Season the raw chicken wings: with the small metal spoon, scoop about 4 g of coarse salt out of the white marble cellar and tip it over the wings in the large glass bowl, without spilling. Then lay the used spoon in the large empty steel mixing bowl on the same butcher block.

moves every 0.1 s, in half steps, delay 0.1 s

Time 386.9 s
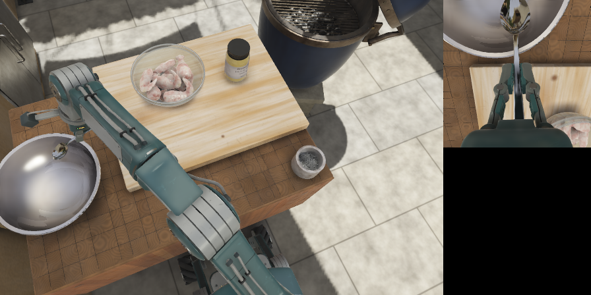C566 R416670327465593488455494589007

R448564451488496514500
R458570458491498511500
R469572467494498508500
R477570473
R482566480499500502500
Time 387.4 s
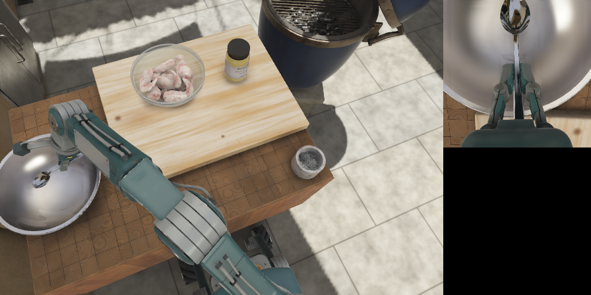C566 R404689316456587478452498588007

R487560485499500502500
R492552488
R498538492
R501526498
R502510499
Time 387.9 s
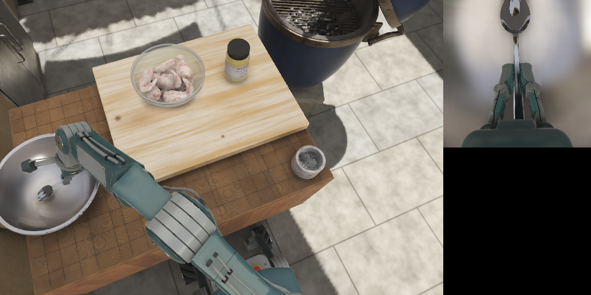C566 R401703313456587478452498588007

hold
R504496499
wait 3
R504496499
R506496500
hold
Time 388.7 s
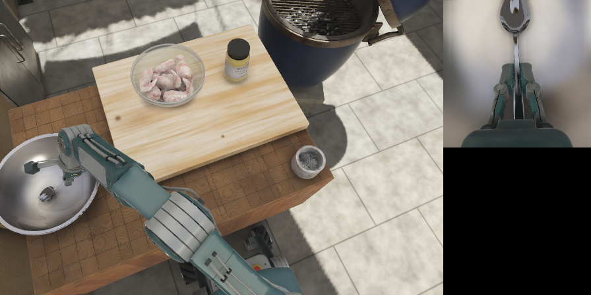C566 R401705313456587478453498588007

hold
hold
R501496498500500500514
hold
hold
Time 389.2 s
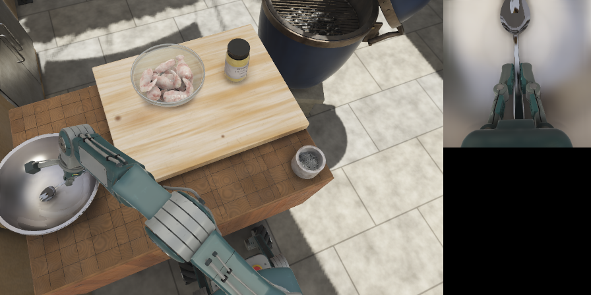C566 R401705313456587478453498588017

hold
R504488499
R504474499
R504454499500500500509
R504436499
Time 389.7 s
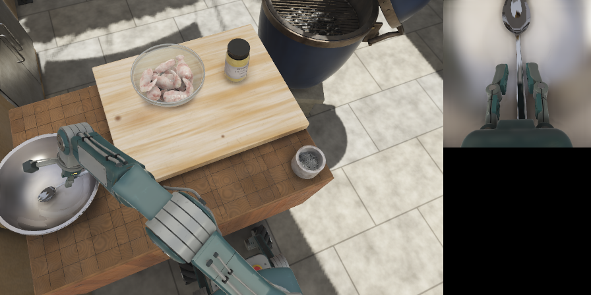C566 R401700313456587478453498588022

R509420495497500505521
R521408487493500511500
R533406478491502517517
R545414470486502523500
R549424468485502526517
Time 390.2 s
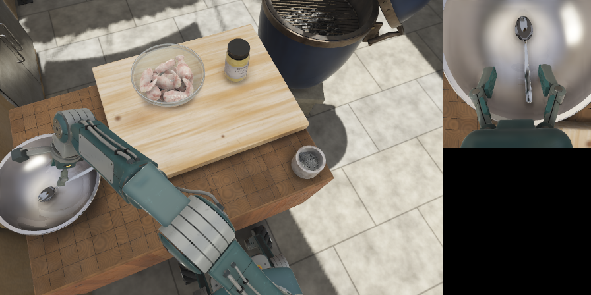C566 R407678309446579472454499589056

R544438472487502525500
R535452477489502520508
R526466482491500513500
R517478488496500507500
R509490495
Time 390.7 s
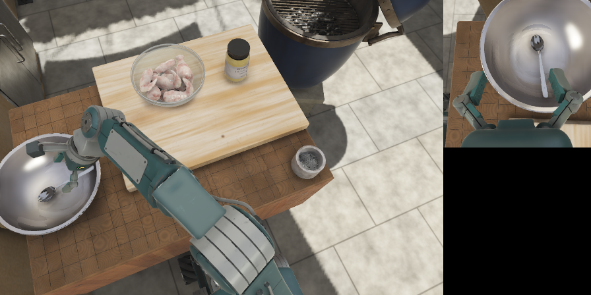C566 R415667304434567467455500589070

hold
hold
hold
hold
hold
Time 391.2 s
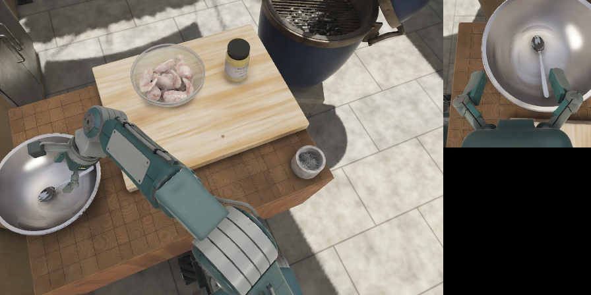C566 R416667303434567467455500589070

hold
hold
hold
hold
hold
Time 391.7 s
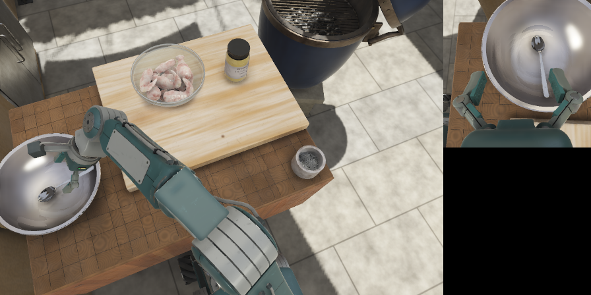C566 R416667303434567467455500589070

done
